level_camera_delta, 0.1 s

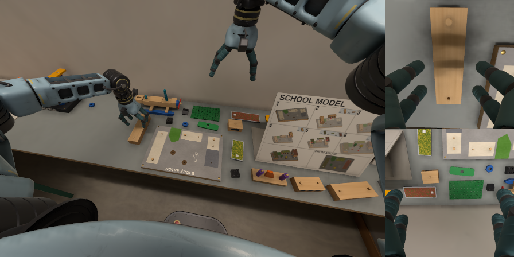R 130 254 419, 0 100 0, -98 0 17, 112, tips 19 -66 131, 19 66 131, -19 66 131, -19 -66 131. L -267 511 418, -1 100 0, 99 1 -16, 62, tips 19 40 131, 19 -39 131, -19 -39 131, -19 39 131. Base. Camera 585, 0 81 59, 100 0 0

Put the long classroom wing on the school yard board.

L500525500500500499501t500500500i500500500m500500500r500500500 B500500500
